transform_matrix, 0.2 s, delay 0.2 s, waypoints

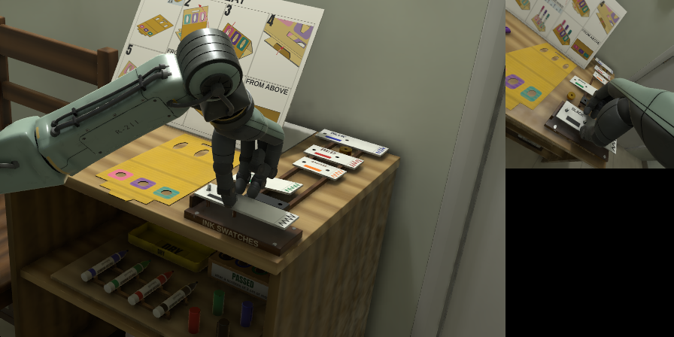R 526 -238 59, 1 0 -100, 97 24 1, 25, tips 20 35 148, 30 78 149, 8 81 149, -14 51 68. Camera -122 -898 537, 65 63 -43, 73 -68 9
matrix: -0.242 0.970 0.006 0.526 0.970 0.242 -0.002 -0.238 -0.003 0.005 -1.000 0.059; gripper: 0.025; thumb: 0.020 0.035 0.148; index: 0.030 0.078 0.149; middle: 0.008 0.081 0.149; ring: -0.014 0.051 0.068

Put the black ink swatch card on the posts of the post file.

matrix: -0.239 0.971 -0.002 0.526 0.971 0.239 0.000 -0.238 0.000 -0.002 -1.000 0.045; gripper: 0.011; thumb: 0.021 0.040 0.147; index: 0.030 0.076 0.149; middle: 0.008 0.077 0.148
